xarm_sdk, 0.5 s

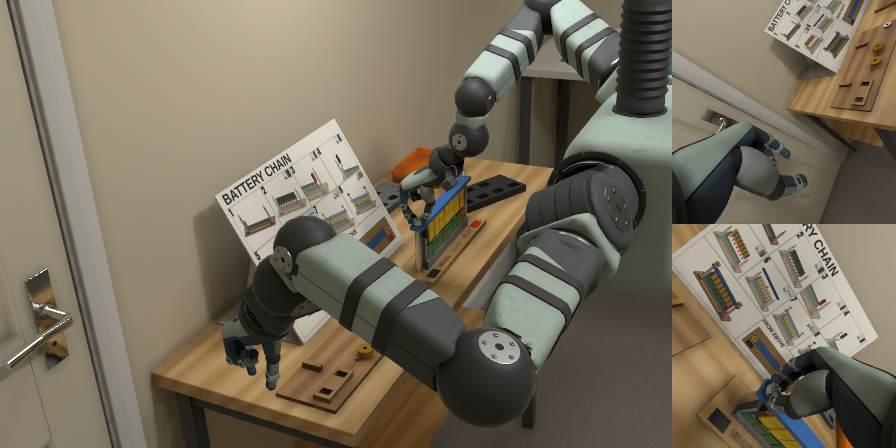R 473 -193 931, 3 -6 -100, 100 0 3, 11, tips 12 26 105, 20 49 106, 5 49 106, -9 36 47. L 413 419 993, -1 0 -100, -94 35 1, 16, tips 13 -19 105, 13 -60 105, 5 -36 62, -9 -34 55. Base. Camera -142 1116 1623, 47 -77 -43, -87 -49 -7
right.set_servo_cartesian([473.4, -193.3, 931.1, 178.2, 3.2, 90.2])
right.set_gripper_position(112)
right.move_thumb(12.4, 26.1, 104.9)
right.move_index(20.0, 49.3, 105.8)
right.move_middle(5.5, 49.3, 105.6)
right.move_ring(-8.5, 36.0, 47.5)
left.set_servo_cartesian([412.8, 418.9, 993.2, 179.7, 0.0, -110.5])
left.set_gripper_position(171)
left.move_thumb(13.2, -19.2, 104.9)
left.move_index(12.8, -59.6, 105.3)
left.move_middle(4.8, -36.4, 62.4)
left.move_ring(-8.6, -33.9, 55.0)
base.move(0.0, 0.0, 0.0)

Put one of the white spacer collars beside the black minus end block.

right.set_servo_cartesian([473.3, -193.3, 928.6, 178.2, 3.2, 90.2])
right.set_gripper_position(0)
right.move_thumb(12.4, 29.0, 103.9)
right.move_index(20.0, 47.4, 104.8)
right.move_middle(5.5, 47.3, 104.6)
right.move_ring(-8.5, 34.3, 51.9)
left.set_servo_cartesian([412.8, 418.7, 993.2, 179.7, 0.0, -110.5])
left.set_gripper_position(175)
left.move_thumb(13.1, -19.3, 104.9)
left.move_index(13.0, -59.1, 105.4)
left.move_middle(4.7, -36.5, 62.6)
left.move_ring(-8.6, -33.5, 54.3)
